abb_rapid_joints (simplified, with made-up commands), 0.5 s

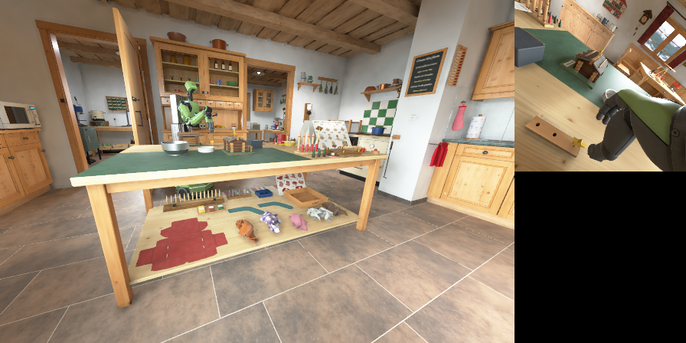R joints 48 31 69 -89 32, 620 -490 902, -1 -3 -100, 63 -77 2, 46, tips 15 16 124, 23 77 125, 6 77 125, -10 40 65. Torso joints 603. Base. Camera 1526 -1928 988, -29 92 -27, 95 30 2
MoveAbsJ [47.8,31.3,68.7,-88.7,31.7], v10, fine, tool0;
g_MoveTo 46.4;
Set_thumb [15.2,15.7,124.1];
Set_index [23.2,77.2,124.9];
Set_middle [6.1,77.1,125.0];
Set_ring [-9.7,40.0,65.5];
Set_torso [603.1];
Set_base [0.0,0.0,0.0];

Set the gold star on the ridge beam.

MoveAbsJ [46.5,29.9,65.3,-84.1,32.3], v80, fine, tool0;
g_MoveTo 49.8;
Set_thumb [15.1,14.7,124.4];
Set_index [23.2,79.4,125.3];
Set_middle [6.1,78.3,125.5];
Set_ring [-9.7,40.0,66.7];
